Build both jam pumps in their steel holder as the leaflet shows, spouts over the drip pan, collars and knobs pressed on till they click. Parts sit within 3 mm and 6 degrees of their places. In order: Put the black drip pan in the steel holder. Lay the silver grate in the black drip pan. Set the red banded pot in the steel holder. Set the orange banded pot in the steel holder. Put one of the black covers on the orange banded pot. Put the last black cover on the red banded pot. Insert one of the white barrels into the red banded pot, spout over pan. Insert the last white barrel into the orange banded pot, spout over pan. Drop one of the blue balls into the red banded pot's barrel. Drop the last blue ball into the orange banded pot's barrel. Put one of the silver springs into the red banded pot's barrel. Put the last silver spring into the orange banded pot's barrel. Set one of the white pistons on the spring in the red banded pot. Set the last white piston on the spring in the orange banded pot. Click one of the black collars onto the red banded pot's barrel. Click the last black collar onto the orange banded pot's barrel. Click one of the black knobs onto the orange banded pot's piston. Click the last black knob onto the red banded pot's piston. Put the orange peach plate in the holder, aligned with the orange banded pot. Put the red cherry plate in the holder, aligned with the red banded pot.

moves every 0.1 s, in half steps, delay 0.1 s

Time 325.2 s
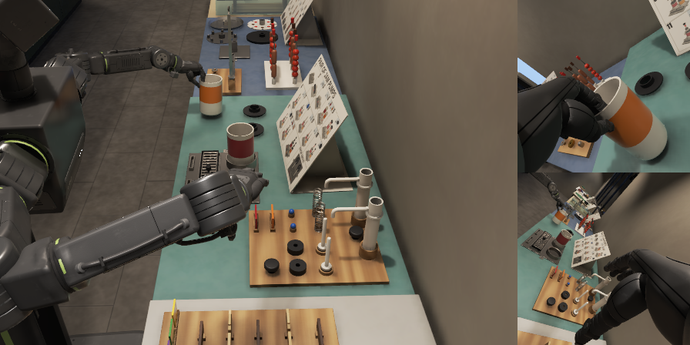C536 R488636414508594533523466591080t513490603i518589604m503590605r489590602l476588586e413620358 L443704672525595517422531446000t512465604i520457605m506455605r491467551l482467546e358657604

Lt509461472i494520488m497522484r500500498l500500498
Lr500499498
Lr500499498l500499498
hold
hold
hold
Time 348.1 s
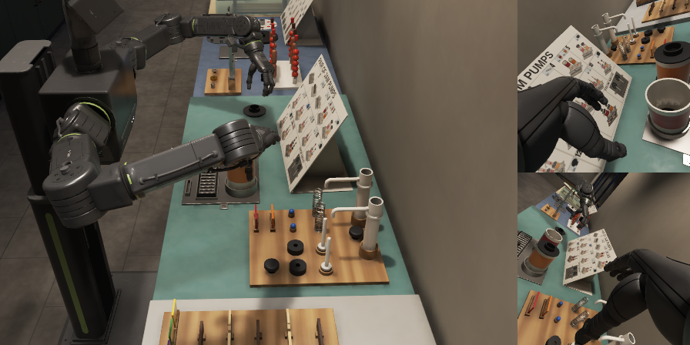C536 R495654477510594532529466589080t513490603i518589604m503590605r489590602l476588586e416639427 L495687626483597480425501566059t513496605i520425605m505425605r492466556l482467550e417655678

L491570616515482492500
L489572614515482492500
L489572614515482492500
L489572614515482492500
L491572613516482490500
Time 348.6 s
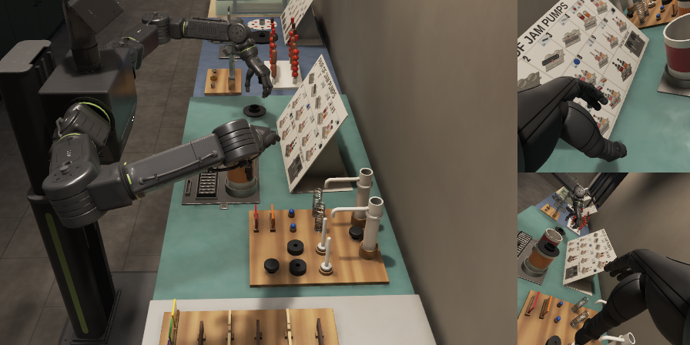C536 R495654477510594532529466589080t513490603i518589604m503590605r489590602l476588586e416638427 L494701649491599487418500557059t513496605i520425605m505425605r492466556l482467550e408656680

L488572613516482490500
L489572612516484490500
L490570610515484492500
L491566594512486492500
L492562564510490495500
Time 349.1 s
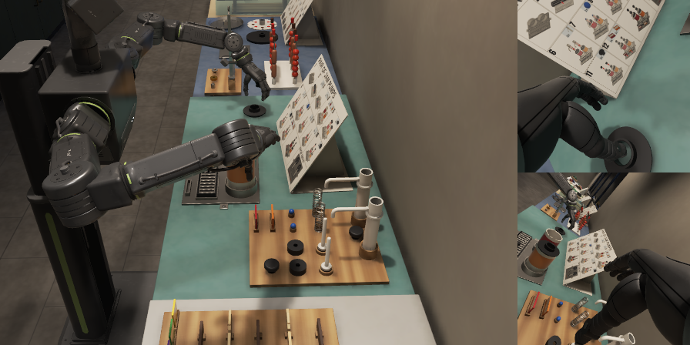C536 R495654478510594532529466589080t513490603i518589604m503590605r489590602l476588586e416638427 L492718675499600498411500545059t513496605i520425605m505425605r492466556l482467550e402657681

L496548536505494497500
L497528513
hold
hold
hold
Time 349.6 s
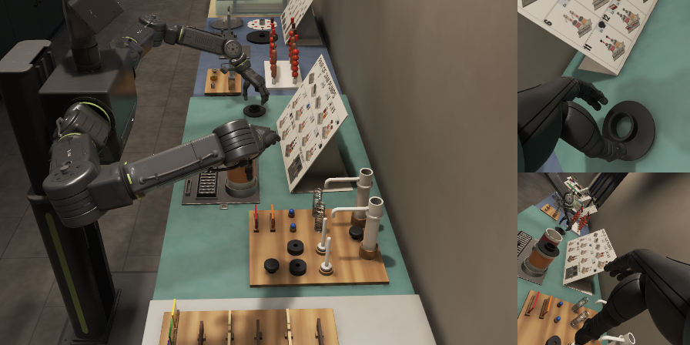C536 R495654478510594532529466589080t513490603i518589604m503590605r489590602l476588586e416638428 L492724680500600500410500543059t513496605i520425605m505425605r492466556l482467550e402658681

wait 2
L500514497t500495500i500505500m500505500
L500528494500498500500
L500540494t500495500i500505500m500505500
L498540496t500496500i500505500m500505500
L497528497t500496500i500505500m500505500
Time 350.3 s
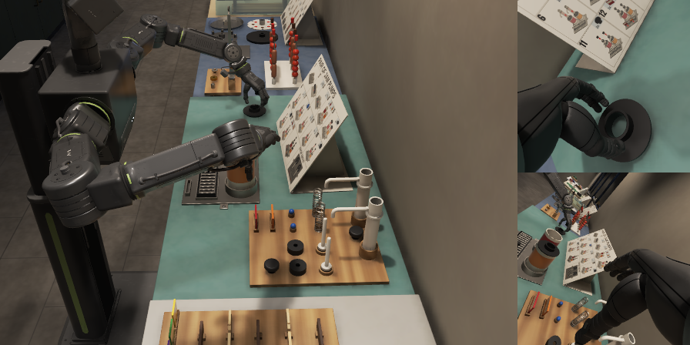C536 R495654477510594532529466589080t513490603i518589604m503590605r489590602l476588586e416638428 L492728679500600500409500542049t513492605i520430605m505430605r492466556l482467550e403659681

Lt500496500i500505500m500505500
Lt500496500i500505500m500505500
Lt500496500i500505500m500505500
Lt499500500i500501500m501500500
Lt500492499i500503499m500503499r500500499
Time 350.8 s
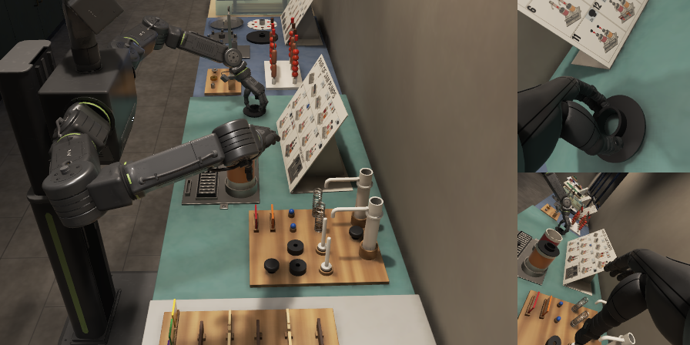C536 R495654477510594532529466589080t513490603i518589604m503590605r489590602l476588586e416638427 L492732679500600500409500542039t513488605i520437606m505437605r492466556l482467550e404660681

Lt501483497i499506499m500506498r500500497l501500498
L499496502t502477495i499510498m499509497
L499482502t502479495m500509497
L498464499t502479495i499512498m500512497r500500498l500500498
L498452499r500500498
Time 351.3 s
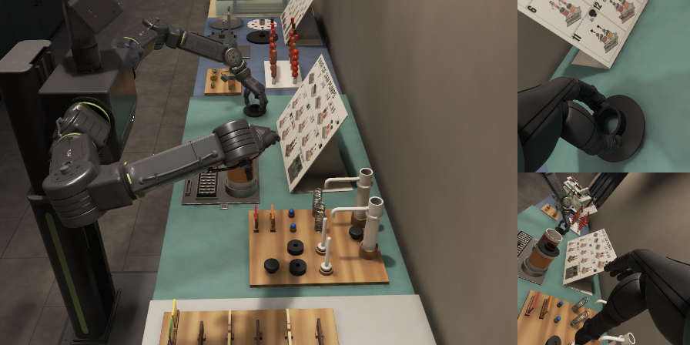C536 R495654478510594532529466589080t513490603i518589604m503590605r489590602l476588586e416638428 L492731679500600500409500542036t513485604i520437605m505437605r492466553l483467548e404659681

L498450499r500500498l500500498
L497464500
Lm500511497r500500498l501499498
hold
hold
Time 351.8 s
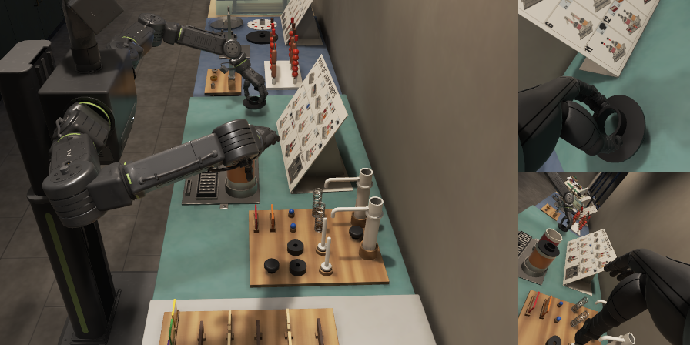C536 R495654477510594532529466589080t513490603i518589604m503590605r489590602l476588586e416638428 L492723679500600500409500542036t513486604i520437605m505438605r492466550l483466545e402657681

L500482487498504499500t502478495r500499498l500500499
L502466470497510497500
L505450441495518493500
L507444414494526492500
L507440396492532491500
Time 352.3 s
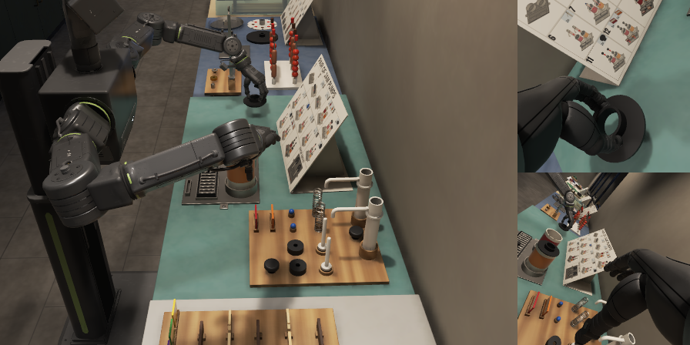C536 R495654478510594532529466589080t513490603i518589604m503590605r489590602l476588586e416638427 L493718673502600498412503548036t513486604i520437605m506438605r492465548l482466544e401656681

L509438387491536489500
L509438384489538488500r499499499l500499499
L511438386489538488500
L511438386488538490500
L509438384488536490500
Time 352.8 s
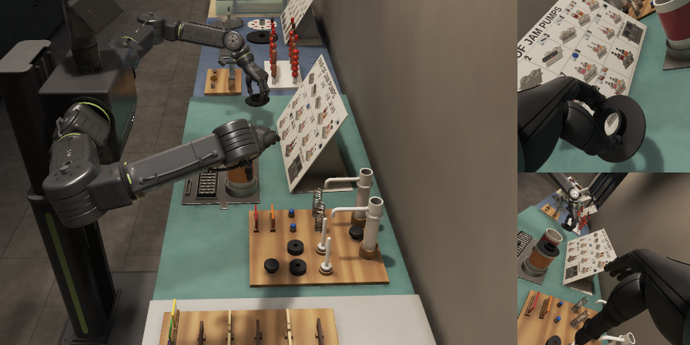C536 R495654477510594532529466589080t513490603i518589604m503590605r489590602l476588586e416638428 L495705649509599491429513569036t513486604i520437605m506438605r491465547l482465543e404657681

L503444382491534492500
L495450380495530493500
L481462377501522498500
L469472376507516504500e543500489
L457482377512508508500
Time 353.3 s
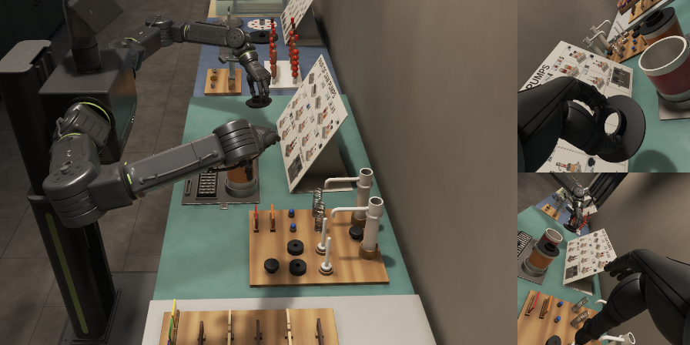C536 R495654477510594532529466589080t513490603i518589604m503590605r489590602l476588586e416638427 L495694623510598485446518582036t513486604i520437605m506438605r491465547l482465543e413658679

L450490376515504510500
L448494379517502511500
L448498388517502511500
L460508414512502510500
L473518443508502506500
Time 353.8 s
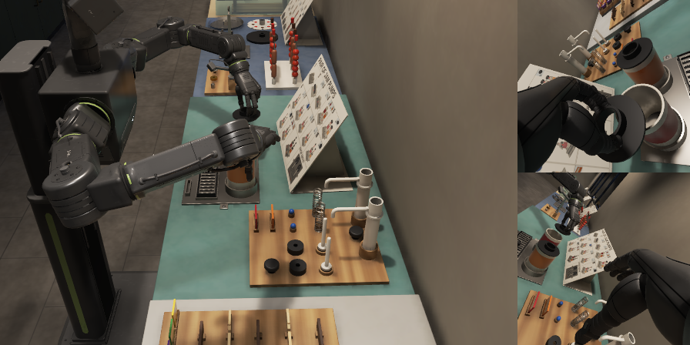C536 R495654477510594532529466589080t513490603i518589604m503590605r489590602l476588586e416638428 L484693598502600498448503585036t513486604i520437605m506438605r491465547l482465543e426659674

L485516471
hold
hold
L497500500
hold
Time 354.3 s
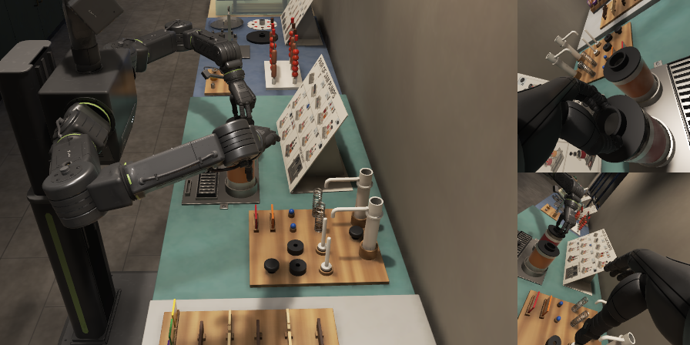C536 R495654477510594532529466589080t513490603i518589604m503590605r489590602l476588586e416639427 L482696592500600500448500586036t513486604i520437605m506438605r491465547l482465543e428660673

hold
L499506502502498501500
L499514502
L499520502
L499520502
L498518499
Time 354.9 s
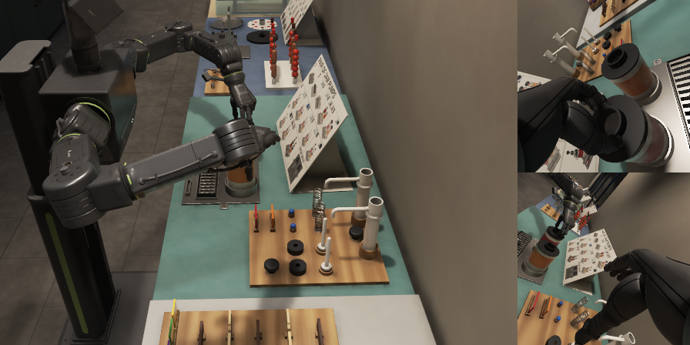C536 R495654477510594532529466589080t513490603i518589604m503590605r489590602l476588586e416639427 L482699592499600500448499585036t513486604i520437605m506438605r491465547l482465543e428661673

L498514499
L498510499
L500504500
hold
hold
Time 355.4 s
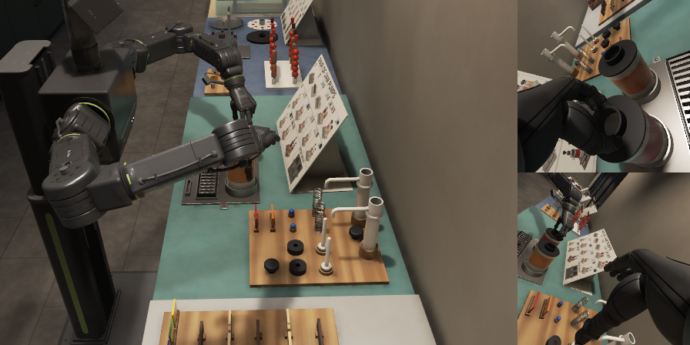C536 R495654477510594532529466589080t513490603i518589604m503590605r489590602l476588586e416638427 L482700592499600500448499585036t513486604i520438605m506438605r491465547l482465543e428662673

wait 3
Ri501500500r500493501l500499501
Rm501500500r500468497l501483506
Ri502500500m502500500r501447475l505456499
Rr502456458l506448476
Rr501478462l504466460
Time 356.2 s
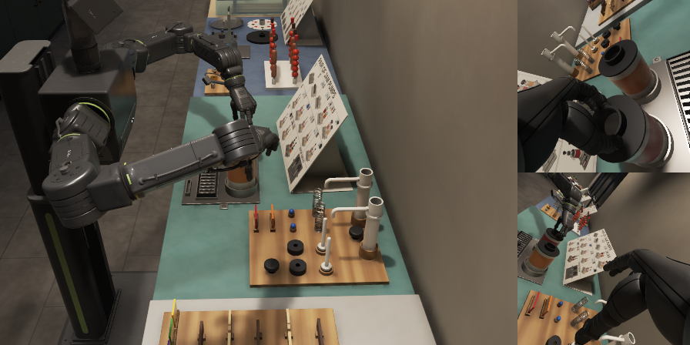C536 R495654477510594532529466589080t513490603i519589604m505590605r491544588l480554590e416638428 L482700592499600500448499585036t513486604i520438605m506438605r491465547l482465543e428662673

Rr501496480l501490469
Rr500500495l500501485
Rr500500498
R508504506498500499500t500505501i500492501m500494500r500501496 Lt501489498i499505499m500505498
R525510516495502496500t500511501i500486501m500489500 Lt500501500i500501500m500501500
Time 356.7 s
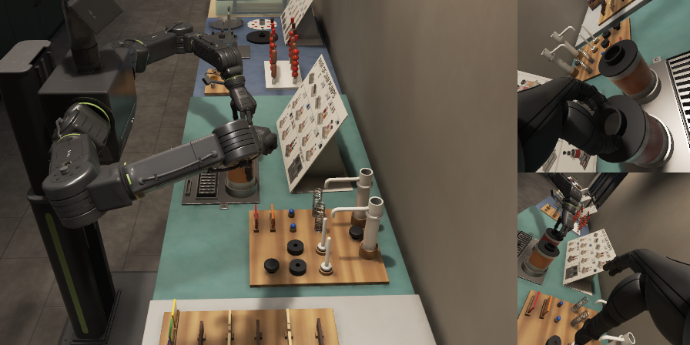C536 R495654477511594532529466589080t513491604i520586605m505588605r491533558l482533551e416638428 L482700592499600500448499585036t513486604i520438605m506438605r491465547l482465543e428662673

R549520531488504492500t500511501i500487500m500488500 L499504502i500499500m500499500
R573530547483506489500t500512500i500490500m500488500 Lt500501500i500498500m500498500
R590536558480506486500t500505500i500495500m500495500 L497492503t500501500i500497500m500497500
R599540566479508485500t500505500m500495500 L499472504t500502500i500496500m500496500
R602540566479508485500t500506500i500497500l500500499 L504448517494500500500t500507500i500491500m500491500r500500502l500500502
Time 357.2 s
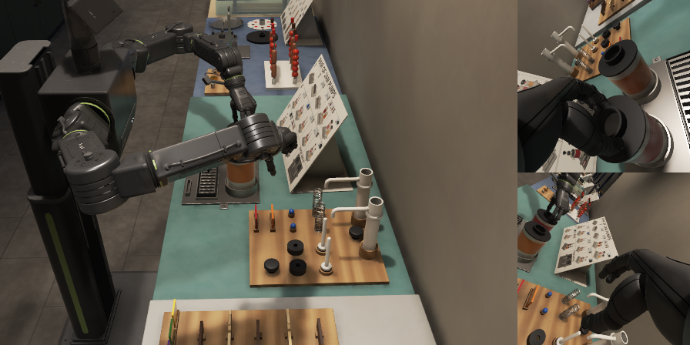C536 R511661486518596521530474592055t513505605i520571605m505574605r491534555l482533551e429634434 L482699592499600500448499585042t513490605i520435605m506435605r491465547l482465543e428661673

R602540566479508482500t501520498i499491499m500491498r500500498l500500498 L510428537489500501500t499505500r500501503l500501502
R602540566479508482500t500502500i500499500m500498500r500499500l501500500 L515416560482500500500r501503504l500502505
R600542567479508482500t500496500i500503500m500501500r500500501 L519412574477500499500r500501505l500501503
R603542567477510483500m500503501e585494585 L522412579476502498500e456476521
R603542567479510482500e581496593 L524412580474502499500r500499503l500500501
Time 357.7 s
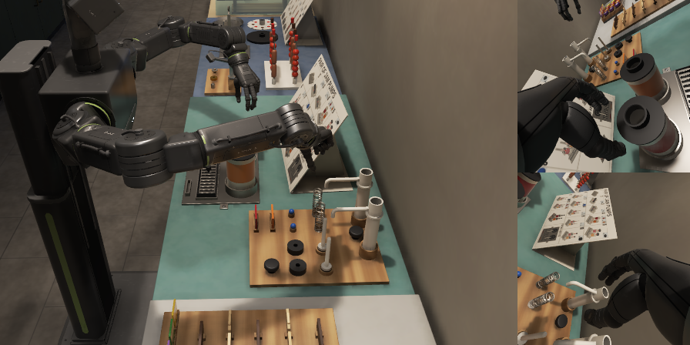C536 R532669498528596506533484593046t513511604i520569605m505570605r491534555l482533550e443631445 L485684602499599489448509585055t513495605i520427605m506427605r492467553l482467547e423658676

R605542565479508482500e576502602 L525412582474500499500t500499500r500500502l500500501
R603544564479508482500 L522412582474500499500l501500501
R602542563477508483500 L522412579476500498500r500500501l501500501
R599542563477508483500 L522416576476502498500l500500501
R584542553482508484500 L520426567480500499500l500500501
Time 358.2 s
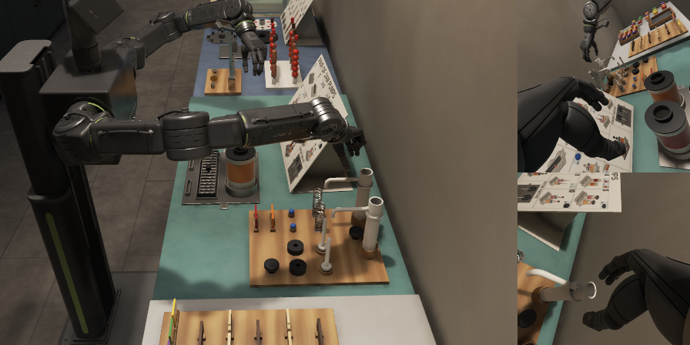C536 R557680513538592488537497593049t513508604i519570605m505571605r491534556l482533550e463635473 L491663620500595469449527582054t513494605i520427605m506427605r492466555l482467549e416654678

R555546537488506487500 L516440555483500499500l500500501
R530538517 L509458536489500501500
R509522505 L503476515494500500500
R501508498
R498500499498500499500
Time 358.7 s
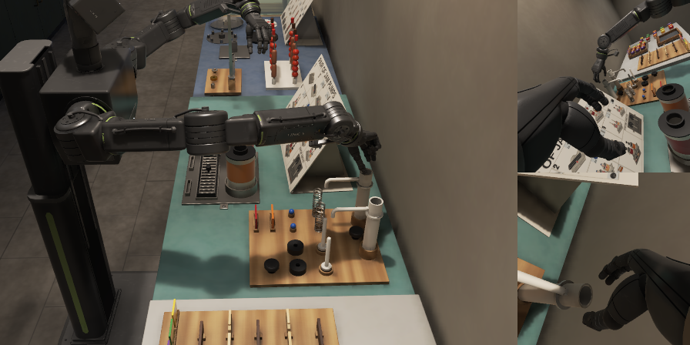C536 R565686518543589482540500592049t513508604i519570605m505571605r491534556l482533550e468641483 L494654628500592461449534579054t513494605i520427605m506427605r492466555l482467550e418653678

hold
hold
hold
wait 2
R494498495 L497498495
hold
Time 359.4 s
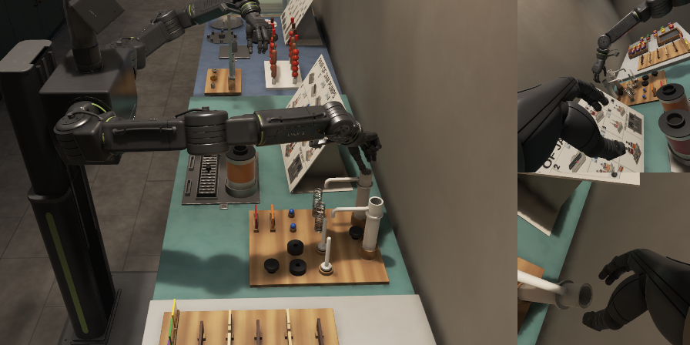C536 R566687518543588481540501592049t513508604i519570605m505571605r491534556l482533550e468641484 L494654628500592461449534579054t513494605i520427605m506427605r492466555l482467550e418653678

hold
hold
hold
R497516497t500506500i500495500m500495500
R495532496
R495546496i500495500m500495500
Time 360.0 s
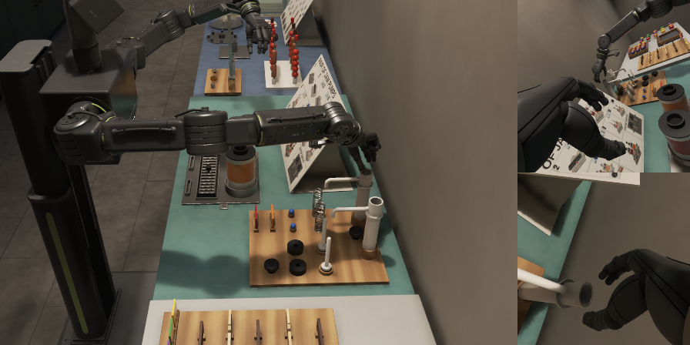C536 R565688517543588481540501592044t513511604i519568605m505568605r491534556l482533550e468642483 L494654628500592461449534579054t513494605i520427605m506427605r492466555l482467550e418653678

R494546498501500498500t500504500i500495500m500495500e504518501
R496532499t500504500i500495500m500495500e502512504
R496516499i500495500m500495500e502508504
Rt499504500i500496500m500495500
Rt500504500i500496500m500495500
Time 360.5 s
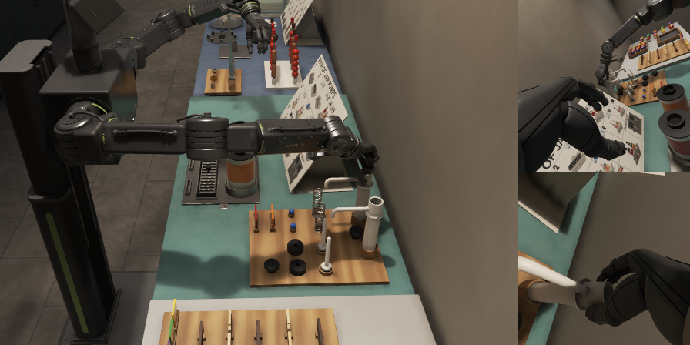C536 R565695517543588481540500592032t513517604i519561605m505561605r491534556l482533550e468644482 L494654628500592461449534579054t513494605i520427605m506427605r492466555l482467550e418653678

Rt500499500i501500500m500495500
Rt500501500i500499500m500499500
Rt501512498i500495499m500496498r500500499l500500499
R497496497t502523494i499490498m500492497r500500497l500500498
R497484497t502520495m500492497
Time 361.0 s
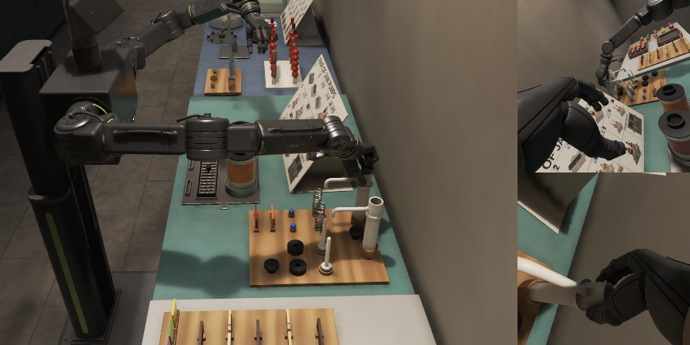C536 R565695517543588481540500592028t513517605i520559605m505557605r491534555l482533550e468645482 L494654628500592461449534579054t513494605i520427605m506427605r492466555l482467550e418653678

R497470497t502520494i498489497m500490496r500500498l501500498
R497454497i498488497r500500498l501500498
R496444499r500500498
R496446499t502522493i499487496m499489496r500500498l500500498
R496454499t502525492i498485496m499488495r500500498l500500498
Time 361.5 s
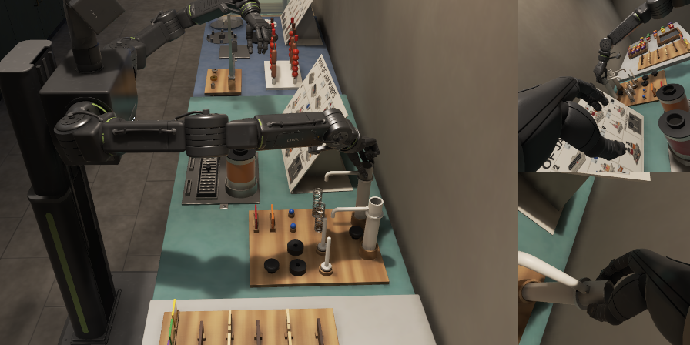C536 R565689517543588481540500592025t513520604i520559605m506557605r492534552l483533547e468642482 L494654628500592461449534579054t513494605i520427605m506427605r492466555l482467550e418653678

R497472497t502526491m499487495r500500498
R497486497r500500498l500500498
Rm500489496r500501498
Rl500501499
hold
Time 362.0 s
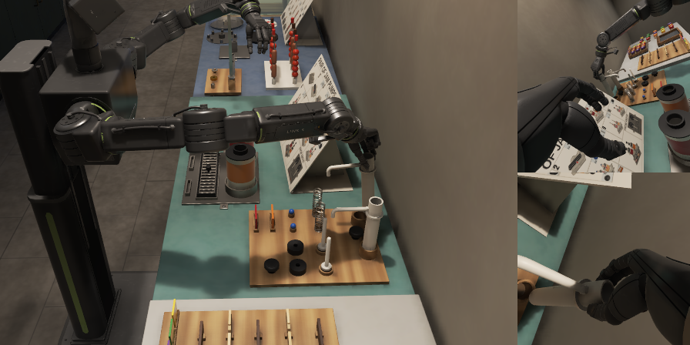C536 R565683517543588481540500592025t513520604i520559605m505556605r492534549l482533544e468639483 L494654628500592461449534579054t513494605i520427605m506427605r492466555l482467550e418653678

hold
R494498498r500501499l500501499
R486492504500502500500
R471480515500504500500
R448464530500508500500
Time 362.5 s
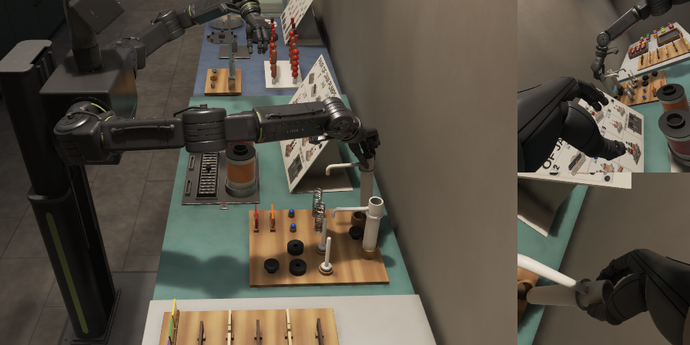C536 R565683518543588481540500592025t513520604i520559605m505556605r492535547l482535543e467637481 L494654628500592461449534579054t513494605i520427605m506427605r492466555l482467550e418653678

R424450543502510501500
R408442553502512501500e462416470
R401436558502514501500e461422478
R400436559502514501500e462430486
R401434560502514501500e461434496
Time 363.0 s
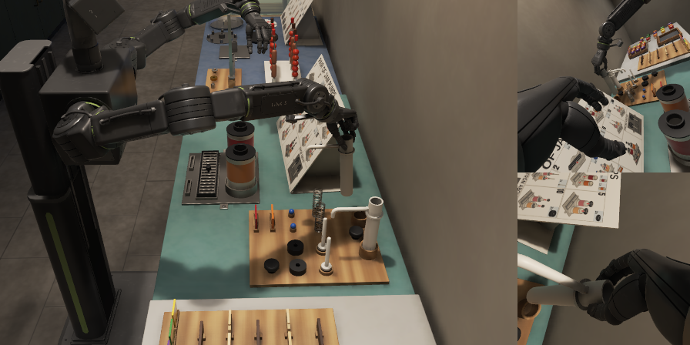C536 R550673527542588478547500588025t513520604i520559605m505556605r492535547l482535543e460623476 L494654628500592461449534579054t513494605i520427605m506427605r492466555l482467550e418653678

R400434562502514501500e461430509
R400432562500516500500
R400434562499516502500
R400434562499516502500
R400434562502514501500
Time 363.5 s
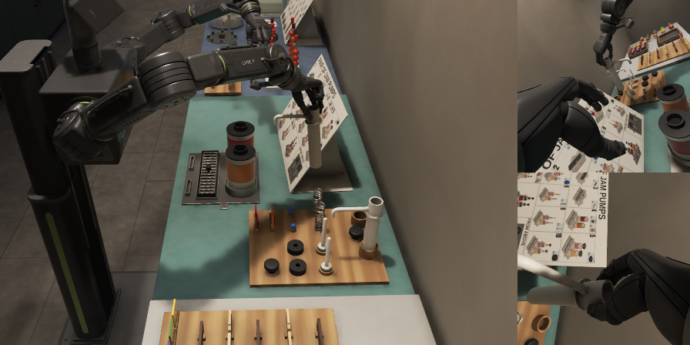C536 R529659540540588474556499583025t513520604i520559605m505556605r492535547l482535543e450606477 L494654628500592461449534579054t513494605i520427605m506427605r492466555l482467550e418653678

R400434562502514501500e449440541
R399440566502510501500e450444544
R398452571504506501500e454452545
R400472578507496501500e465464538
R405494584511486499500e478478532
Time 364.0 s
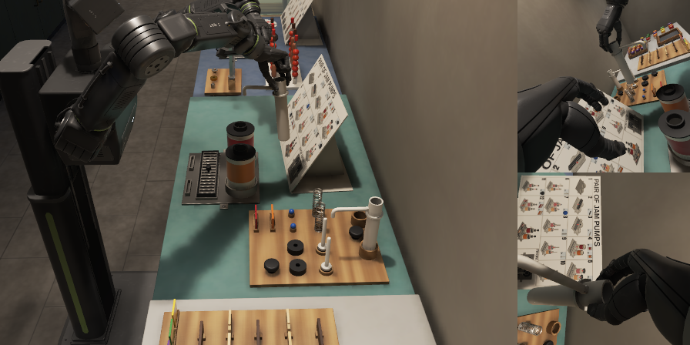C536 R508647555537588471564498577025t513520604i520559605m505556605r492535547l482535543e439593485 L494654628500592461449534579054t513494605i520427605m506427605r492466555l482467550e418653678

R409512588513476498500e500496521
R412524591515470497500e524514515
R415530591515468497500e534522516
R416532589517468499500e530520526
R427534577515472497500t501526491r499501500
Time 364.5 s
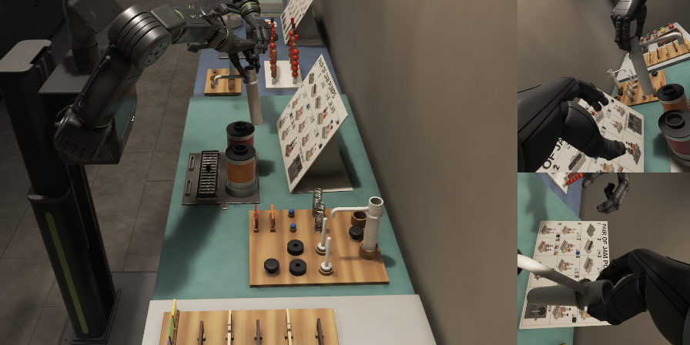C536 R487650576543590487549489587025t513520604i520559605m505556605r492535547l482535543e440592492 L494654628500592461449534579054t513494605i520427605m506427605r492466555l482467550e418653678

R446536554511478499500
R467532532
R484520513
R495508503503498500500
hold
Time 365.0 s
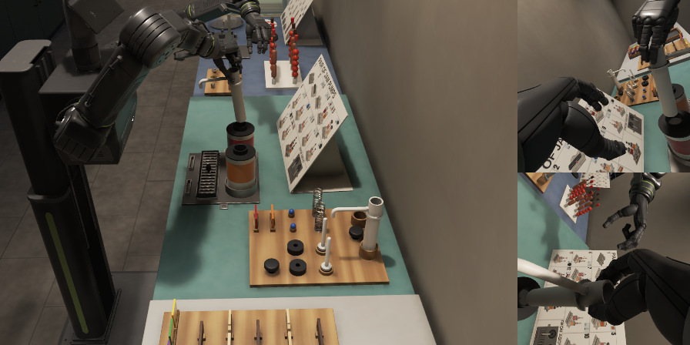C536 R479656586544590498538484591025t512520604i520559605m505556605r491536547l482535543e442594495 L494654628500592461449534579054t513494605i520427605m506427605r492466555l482467550e418653678

hold
R497498497
R500504497502500501500
R503516497503502505500
R504522495505504507500
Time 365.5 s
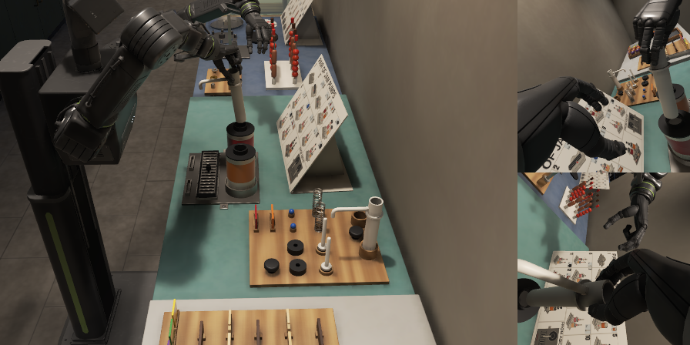C536 R479657587544590499538483591025t511520604i520559605m505556605r491536547l482535543e443594495 L494654628500592461449534579054t513494605i520427605m506427605r492466555l482467550e418653678

R503520497
R501512498499502502500
R502504504493500505500
R504500511488500505500
R509498518485500508500e499498538
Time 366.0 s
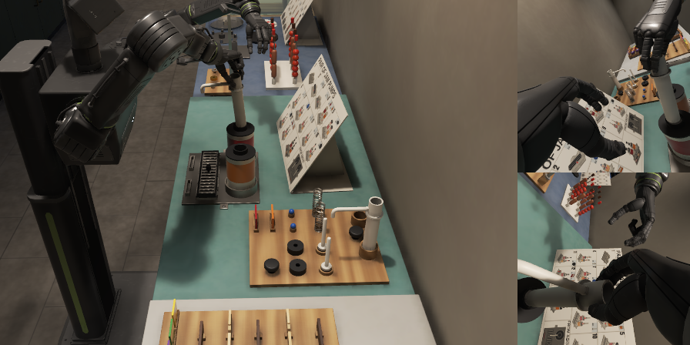C536 R480660587540592496540486591024t511520604i520559605m505556605r491536547l482535543e445596497 L494654628500592461449534579054t513494605i520427605m506427605r492466555l482467550e418653678

R510502522485500508500t504526491e502502544
R510504522485500508500
R506510518489500507500
R502516510
R500516503
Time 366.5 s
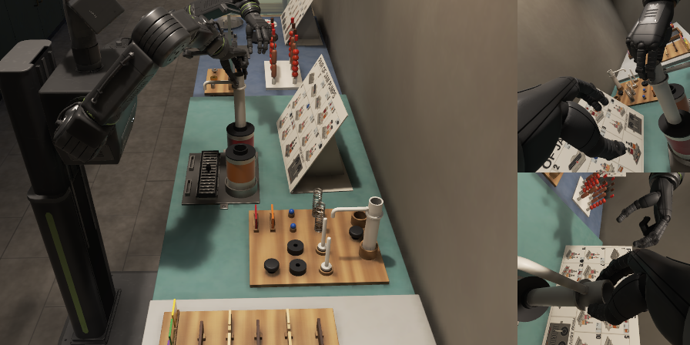C536 R482662591535593487541497591025t512520604i520559605m505556605r491536547l482535543e446597504 L494654628500592461449534579054t513494605i520427605m506427605r492466555l482467550e418653678

hold
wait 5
R498498499
hold
hold
hold
